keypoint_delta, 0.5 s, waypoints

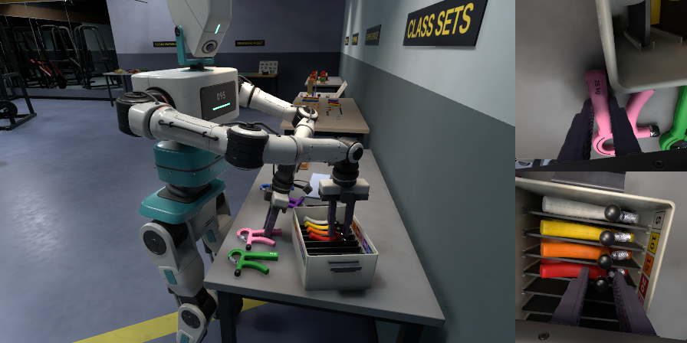R 237 513 712, 0 100 -1, 100 0 3, 34. L 27 588 825, -26 97 -1, 3 0 -100, 21. Base. Camera 606, 0 40 92, 100 1 0

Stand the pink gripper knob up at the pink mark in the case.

R491401486501501500501500502 L514392490501494484502501441 B500500500
